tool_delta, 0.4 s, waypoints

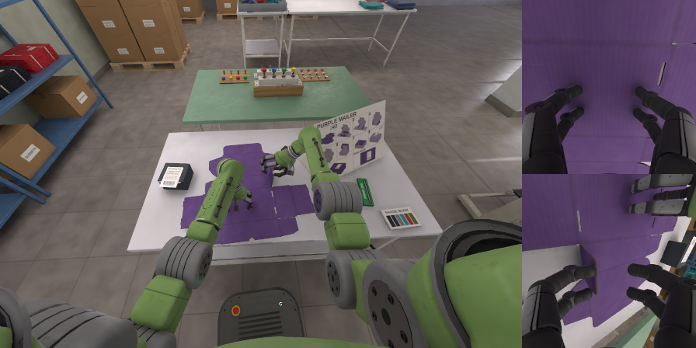R 38 689 535, -58 81 2, -80 -57 -17, 39, tips 18 -23 129, 18 32 130, -18 32 131, -18 -32 130. L -104 759 400, 0 100 1, -99 1 -13, 75, tips 19 45 147, 18 -46 146, -18 -47 147, -18 46 146. Base. Head -7 53. Camera 777, 0 80 60, 100 0 0

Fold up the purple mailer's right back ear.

R500530543522500500510t500490503i500500499m500500499r500500500 L503500514500501500507t500501500i500495501m500498500r500496501 B500500500
